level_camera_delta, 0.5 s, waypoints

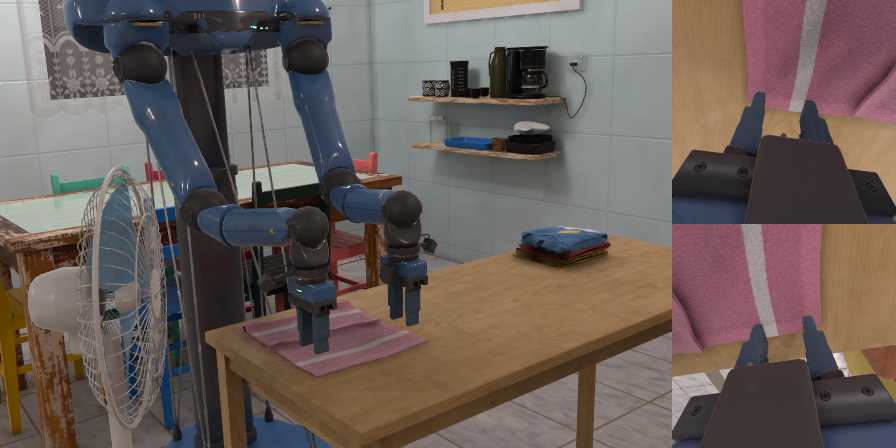R -63 517 1283, 0 100 0, 57 0 -82, 40. L 118 516 1406, 0 100 1, -57 -1 82, 40. Base. Camera 1348, -1 22 98, 100 4 0

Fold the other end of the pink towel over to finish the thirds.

R509513487500500500500 L509514488 B500500500
